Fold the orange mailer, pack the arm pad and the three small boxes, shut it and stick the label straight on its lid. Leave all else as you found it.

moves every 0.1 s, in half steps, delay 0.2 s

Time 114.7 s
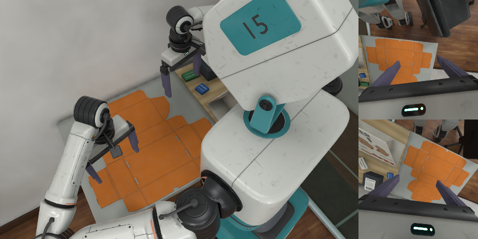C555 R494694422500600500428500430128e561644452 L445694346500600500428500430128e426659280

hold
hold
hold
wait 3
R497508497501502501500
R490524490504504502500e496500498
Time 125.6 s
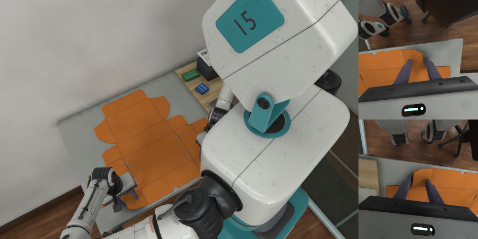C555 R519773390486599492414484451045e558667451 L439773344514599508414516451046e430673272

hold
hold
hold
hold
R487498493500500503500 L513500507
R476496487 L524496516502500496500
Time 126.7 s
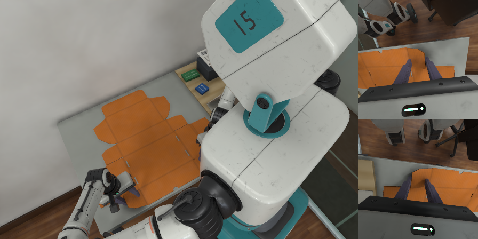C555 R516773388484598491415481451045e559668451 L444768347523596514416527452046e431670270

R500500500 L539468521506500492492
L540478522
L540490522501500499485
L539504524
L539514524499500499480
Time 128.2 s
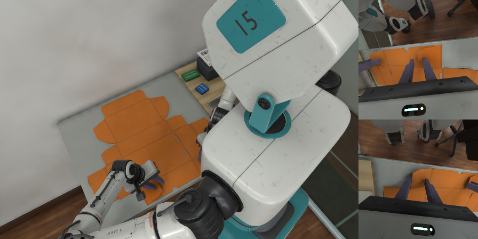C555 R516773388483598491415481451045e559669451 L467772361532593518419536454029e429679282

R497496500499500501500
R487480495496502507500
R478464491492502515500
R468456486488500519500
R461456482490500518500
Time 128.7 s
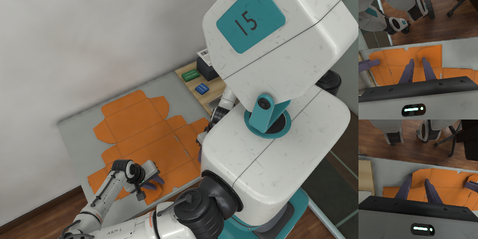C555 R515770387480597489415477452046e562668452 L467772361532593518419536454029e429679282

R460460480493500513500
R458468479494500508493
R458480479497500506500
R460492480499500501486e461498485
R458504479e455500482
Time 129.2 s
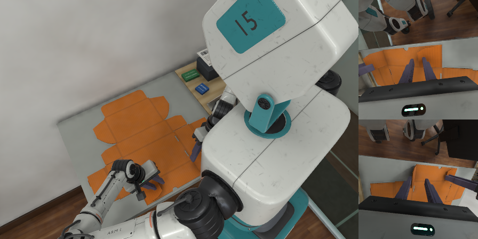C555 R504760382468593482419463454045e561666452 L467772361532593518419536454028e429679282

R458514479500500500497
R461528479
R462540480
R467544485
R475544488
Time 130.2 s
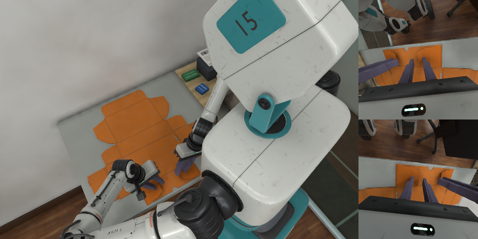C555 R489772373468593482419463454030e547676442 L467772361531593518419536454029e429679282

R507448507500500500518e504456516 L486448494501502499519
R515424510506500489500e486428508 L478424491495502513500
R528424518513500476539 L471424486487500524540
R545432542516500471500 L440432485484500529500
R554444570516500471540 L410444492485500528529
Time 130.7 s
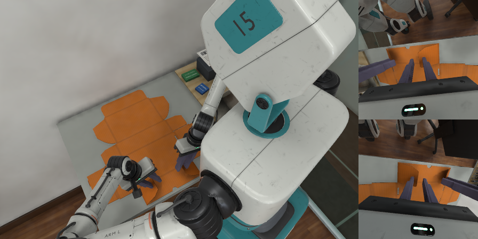C555 R491761375474595485417470453030e544663444 L464761359526595515417530453041e428672280

R538470593512500475537 L400470520487500521500e489476538
R511496611508500482520 L402496551490500515504e488488563
R489514614506500489500 L410516571493500510500
R478526611504500493500 L418526577496500507500
R470534605 L428534581
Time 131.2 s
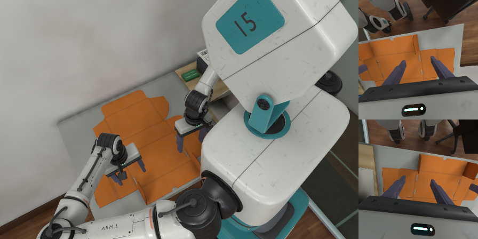C555 R499752399494600497413493451086e552652449 L439752365506600503413507451085e425668292

R464538602501500499500 L432540586
R462542599 L434544587
R462546594 L438548583
R469562573 L453564564
R482572548 L469572543501500504500
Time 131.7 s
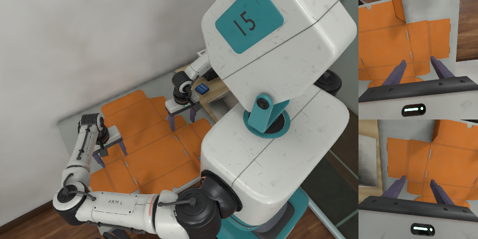C555 R490762427497600497413496451086e554660450 L420762388505600501413505451085e430675318

R491548522 L484550521
L496518507
R500500500
hold
hold
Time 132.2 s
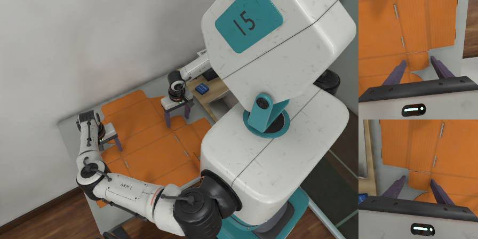C555 R486773436497600498413496451086e552667448 L414773396504600502413504451085e436681327

L500502500
L500502500
L500502500
hold
L500502500
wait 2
R499514499 L500512500
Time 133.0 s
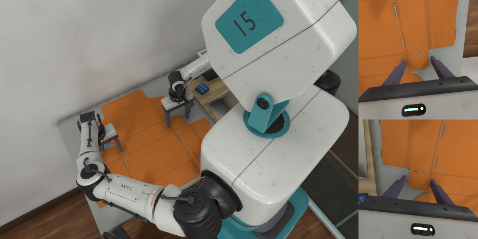C555 R486773436497600498413496451086e552667448 L414774395503600502413504451085e436681327

R496524498e489510491 L500524500e508506512
R489518494 L508520506
R482504490 L515504510
R485496490 L517498509
R489488494 L510490505
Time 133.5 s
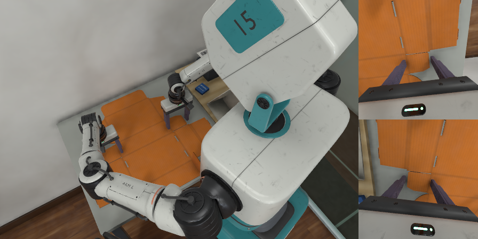C555 R485776435497600498413497451086e549669446 L415776396503600502413503450085e437682329

R489474494 L511476506
R486464491 L514466509
R481458488 L521460513
R472456482 L528458518
R462460478 L538460522
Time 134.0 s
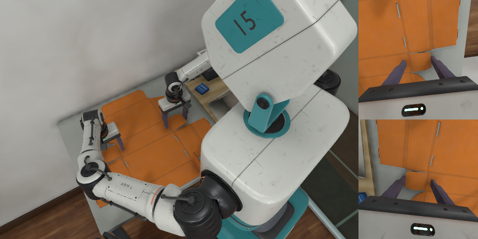C555 R484771435498600499413498451087e549665446 L416771397502600501413502450087e435678327

R462470478 L540470522
R483496488 L518498510503502494500
R517520509 L486524494
R531530518 L468530483
R531534518499500501479 L472532482501500499480
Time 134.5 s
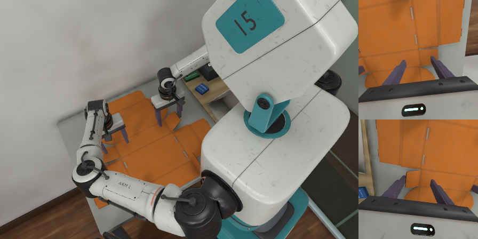C555 R479765432497600498413497451086e548663446 L421765399503600501413503451085e434677327

R533526518496500507500 L467524482504500493500
R538516522493500513460 L461516479507500487460
R533516518492500515500 L467516482509500486500
R521520511492500515500 L481520488509500486500
R511514506 L492516494
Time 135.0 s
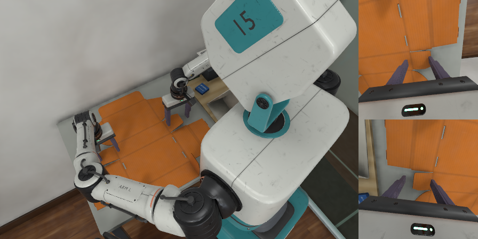C555 R488771437490599495413489451076e560666452 L411771394510599505413511451049e435681326

L496506498501500499500
R500500500500500500500
hold
hold
hold
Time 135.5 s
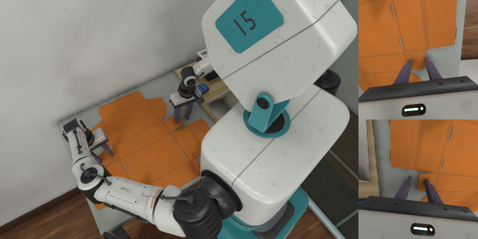C555 R490774438485599492414483452046e564667453 L410774393515598509414517452045e436683326

hold
hold
L500498500
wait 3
R493502496 L501498499493500513525e493486498
R485504492 L503500497487498524540
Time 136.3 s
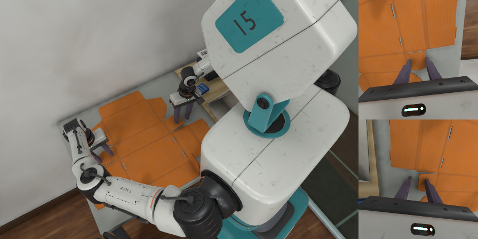C555 R490774438485599492414483452046e564667453 L410774393515599509414517452045e436683326

R483504491 L507510502490498518500
R483502491 L514522506
R483502491499498501500 L515518508
R483498491e487496495 L513506507
R483480491496500507500
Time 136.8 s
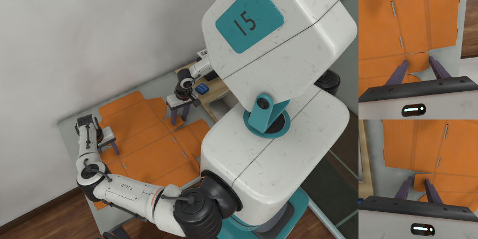C555 R486775436485598491414483451046e560669451 L412776394503600502413503450085e436681327

R480460491492500515500
R478454488491500520500
R471452484488500519500
R462454480490500515500
R457460477494500511492
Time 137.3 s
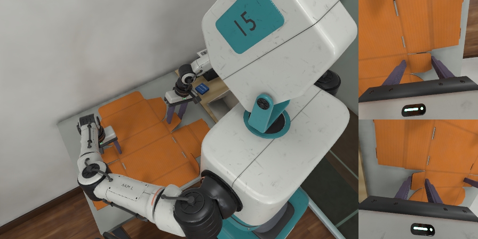C555 R480765433472595484418468453046e565666454 L413776394503600502413503450085e436682328

R457474475497500506500
R458490476499500501485
R458504476
R458516476500500500484
R460530478
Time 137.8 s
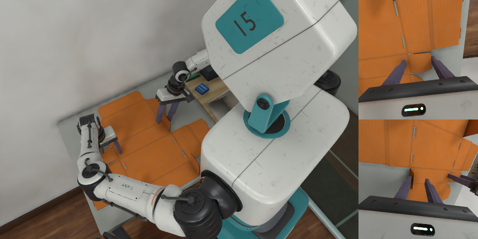C555 R469759426468593481419463454031e558666451 L413776394503600502413503450085e436682328

R462542480
R469546482
R476544487
R485542492
R492536497
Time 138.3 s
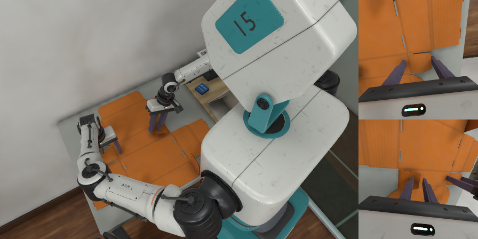C555 R459770421468593481419463454030e548674444 L413776394503600502413503450085e436682328

R496522498
hold
R499518499 L503504503
hold
hold
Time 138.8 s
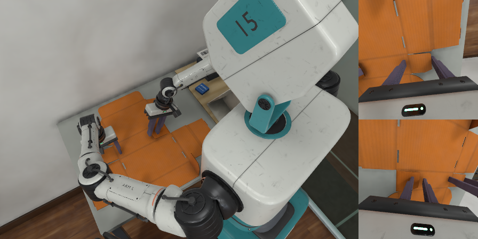C555 R459772420468593482419464454030e546676442 L413776394503600502413503450086e436682328

L503500503
L507496504500500497500
L508484506503500494500
L513472507506500489500
L519462512509500480500
L525454515512500475500
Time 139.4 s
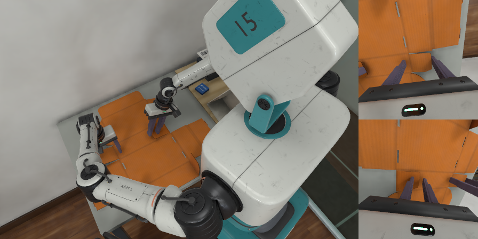C555 R459772420468593482419464454030e546676442 L414773395506600504413507450086e435680326

L532452519514500474500
L538456522515500475488
L535464522513500476500
L530472521511500479472e499496496
L528484518507500487500e497496500
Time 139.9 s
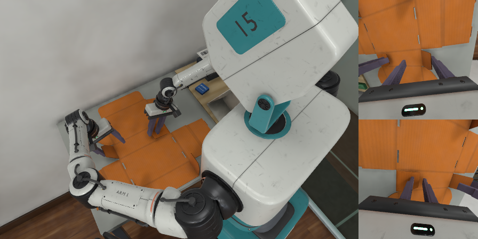C555 R459772420468593482419464454030e546676442 L422760399527595516418531453085e432679321

L525496518502500496473
L525508518
L525518518500500500488
L525534515
L526546516
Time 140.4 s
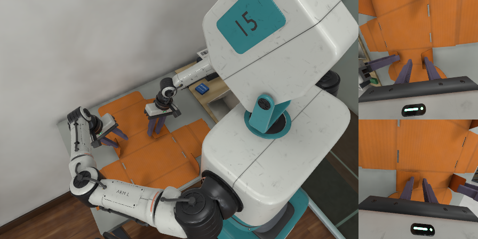C555 R459772420468593482419464454030e546676442 L430760404532593519420537454030e433679323

L524550513
L521546513
L512544510
L505538506
L501524504
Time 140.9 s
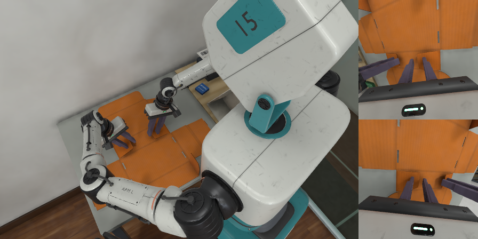C555 R459772420468593482419464454030e546676442 L436772407532593519419537454030e438686328

L501520501
hold
hold
R500482500 L496484498
R506448503499498499518e511458520 L490448495500500500519e475468479
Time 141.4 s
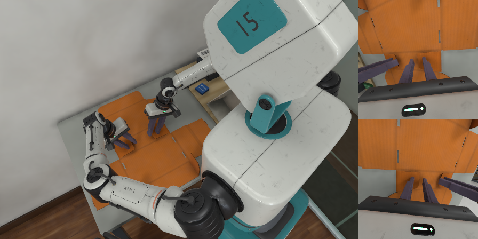C555 R459772420468593482419463454030e546676442 L436772407531593518419536453029e438686328

R512424510506500489500 L480422491494500511500
R531422512513500476539 L474420481487500524539
R560432515516500471500 L455432455484500529500
R589444515515500472540 L439446426484500526516
R606470502512500478535 L445472404487500521500
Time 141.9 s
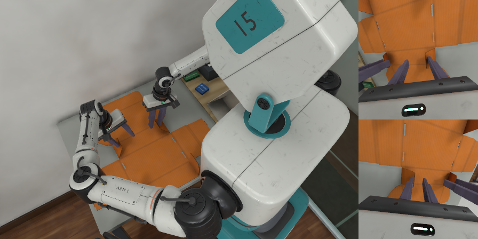C555 R466755423482598490415479451046e546660445 L429755402517598510415519451069e431674322

R611498484509500483531 L457500390490500515504e476478416
R611522478506500486500 L460524390494500508500e483490412
R608536481505500490522 L455536397496500504500e491502418
R604548485 L449548402e498508428
R594558489500500497507 L448554412
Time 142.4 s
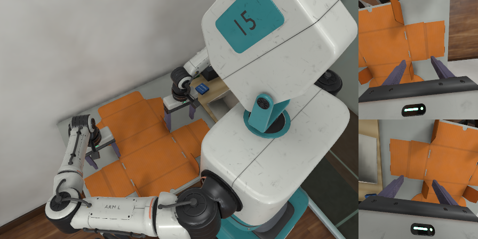C555 R496755420496600499413496450120e558653452 L415756373503600502414504450086e426669300

R567574492499500496500 L461570438
R535580497 L477582464
R514552500e489528494 L489554486
R504516499 L496518496
L500500500
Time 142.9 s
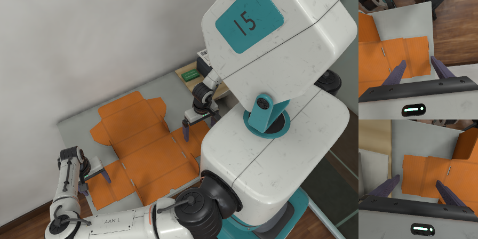C555 R511773418498600498413497450127e563661453 L407773358504600502414504450086e427675292

hold
R499502501 L499502501
R497516500 L499516501
R497528497 L501526501
R494520497 L506520503
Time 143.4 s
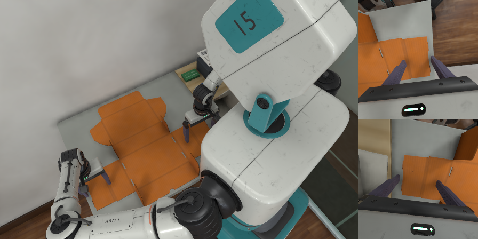C555 R511774418498600498413497450127e562662453 L406774358503600502414504450086e427676293

R492506494 L507508504
R489504494 L511504506
R489502494 L513502507
R492496497 L510496505
R490486495 L510486505
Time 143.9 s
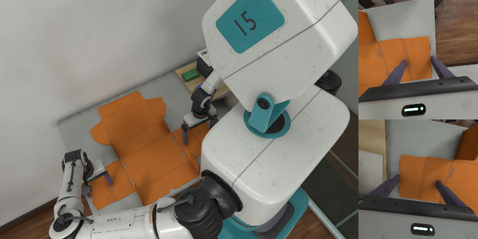C555 R510776417498600499413498450127e560663452 L408776359502600502414503449086e427677293

R489474494 L510474507
R486464491 L514466509
R481458488 L521462513e496480493
R472456485 L526460516e494476497
R465460481 L533462521
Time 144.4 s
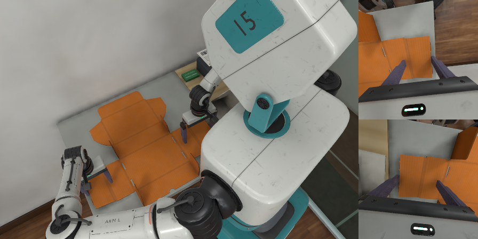C555 R508769417500600499413499451128e560659452 L409769360502600501414502449088e427673292

R460464478 L540466522
R454472475 L547474527503502494500
R457482475 L543486525
R487502493 L513508507
R524526513 L478528488
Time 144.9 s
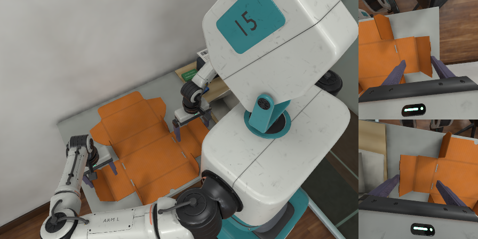C555 R501760412501600500413501451128e553655450 L416759364500600500414501449087e426669293

R538542522e542514518 L465544481
R532542519 L468544483
R525514515 L476518487
R521488511 L482486490
R513484507 L487482493
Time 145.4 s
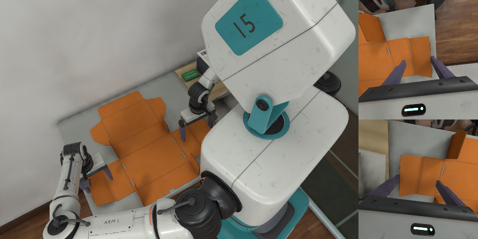C555 R509767417498600499413498450127e561657453 L409767360503600502413504450086e426673291

L496494498
R500500500
hold
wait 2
R499486499500500500478 L507486504500500500491e499486501
R494470497500500500460 L517470509500500500483
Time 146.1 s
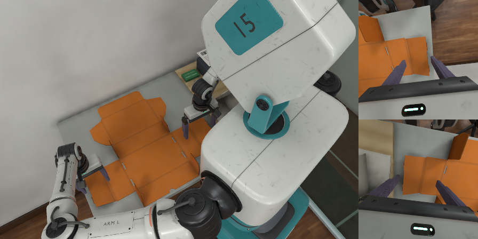C555 R510765418498600498413497450127e564656454 L407765359503600502413504450086e426672290

R494464497500500503460 L520464509
R494466497499500501460 L518466510500500500474
R494466497500500500460 L517466512
R495468494500504500469 L522470512499496499500
R496480476500522500500 L543480525499476496507
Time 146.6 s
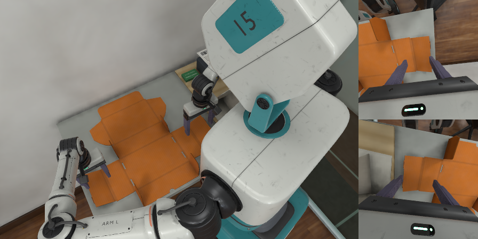C555 R509757417497600498413496450087e565650454 L411757361503600502413504450060e426668289

R500492459499542499495 L568492540500454494520
R497498453499552499500 L589500551502450490500
R494500453499554499508 L604504558503452486530e502512540
R496500455499554499500 L604506558501450483500
R494500456499554499507 L595508554498446480515
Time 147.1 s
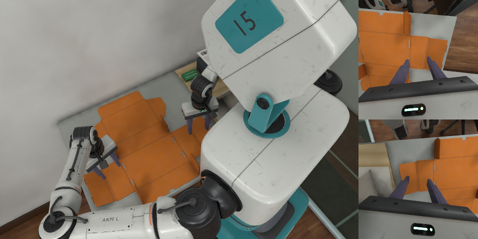C555 R508753408497600499402497481062e560651452 L429753371508600504434509425070e426669296

R491500456500552497500 L578512542498442477500
R491500456500552497504e462508483 L560512534496438476504
R491500456500554500500e468506483 L550516527494438476500
R493502457500554500505 L547518527494438476504
R493502457499554499500 L544524527494438476500e506524503
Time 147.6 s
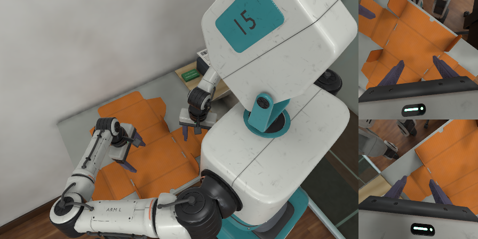C555 R506752396499600500405499532078e550653448 L451756384524597510486514402100e428676304

R491500459499552499504 L546532528494440476500
R493504460500550500500 L547560527492444474500
R493510460500550500500 L544582527492452477500
R493522466499544499500 L529566516496472487500
R492534474499534499500 L510540505500492494504
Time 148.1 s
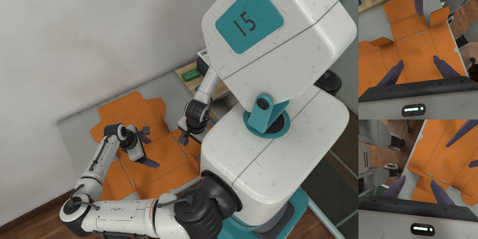C555 R504753384499600500432499574087e542659442 L464768391538590520543503410104e432686307

R495556489500520500500 L500528500
R497570500500506500506 L499526499501500501500
R498548504 L499528496
L502528493
hold
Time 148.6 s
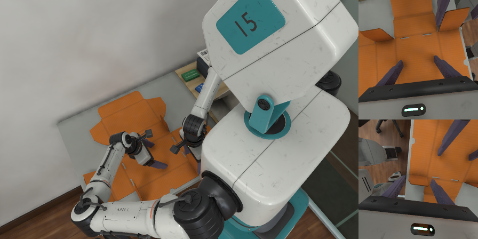C555 R503767380501600500450500587087e539669438 L466775394540589524550500414107e433689307

R499500501500500500497
hold
L502528493497502503503
R499500501500500500507 L502528493499502501503
L502528493499502501503
L502528493499502501503
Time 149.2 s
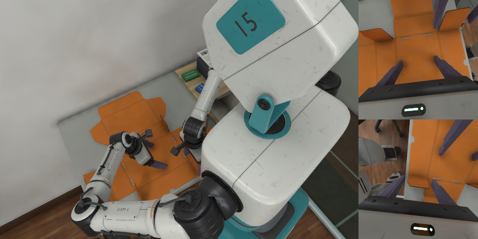C555 R503767380500600500450500587090e539669438 L466775394540589523550500414107e433690307

R497500503 L502528493497502503503
R494498511 L502528493497502503497
R490494518
R490484518
R489474521e507474510 L502528493499502501507
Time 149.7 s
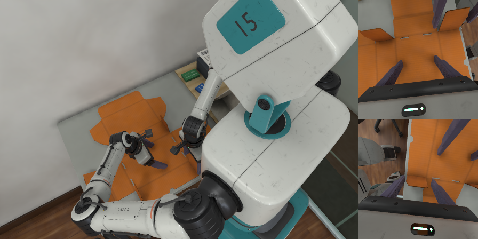C555 R502766382500600500450500587091e539668439 L466775394540589523550500414108e433690308

R484468529e510468513
R478468538
R475474546
R472480551
R470488556
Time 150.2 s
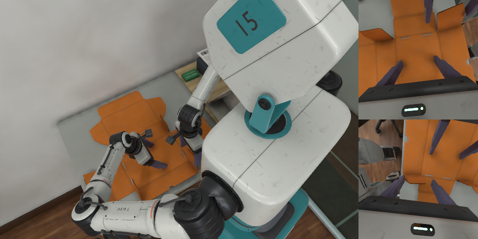C555 R498758388501600499450502586092e542662442 L466775394540589524550500414105e433689308

R469496557
R470504556
R472512551
R474522549
R480526540
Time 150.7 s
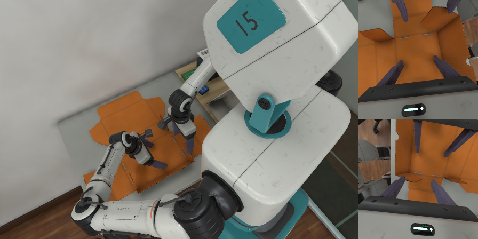C555 R491755400501600498450502586091e545660445 L466775394540589524550500414105e433689308

R500512506
R521496470
R531496451
R533504447
R530512447e485502490
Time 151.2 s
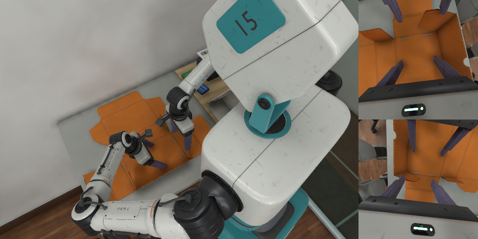C555 R493755398500600499450501587091e545660445 L466775394540589524550500414105e433689308

R527512453e483504488
R509480480500500500500e496486498
R487448518e508464509
R461460558
R445492587
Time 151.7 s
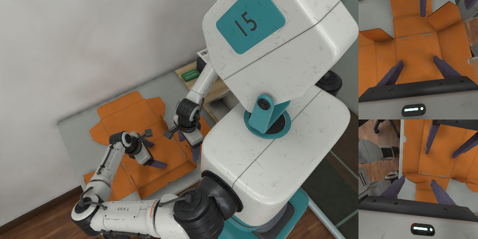C555 R497751391500600500450499587090e543657444 L466775394540589524550500414105e433690308

R439506599
R439508599
R439508599
R439512596
R447526583
